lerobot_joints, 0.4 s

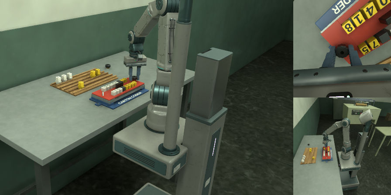R joints 64 4 36 131 -3 46 7, 356 -164 60, 0 0 -100, 55 84 0, 29. Torso joints 431. Base. Camera -621 1141 723, 51 -75 -43, -81 -59 7
{"j1.pos": 63.5, "j2.pos": 4.0, "j3.pos": 35.7, "j4.pos": 130.5, "j5.pos": -3.1, "j6.pos": 46.3, "j7.pos": 7.3, "grip.pos": 27, "t1.pos": 430.6, "forward.pos": 0.0, "left.pos": 0.0, "turn_left.pos": 0.0}

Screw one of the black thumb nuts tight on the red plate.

{"j1.pos": 63.6, "j2.pos": 4.0, "j3.pos": 35.9, "j4.pos": 130.5, "j5.pos": -3.5, "j6.pos": 46.6, "j7.pos": 61.5, "grip.pos": 21, "t1.pos": 430.1, "forward.pos": 0.0, "left.pos": 0.0, "turn_left.pos": 0.0}
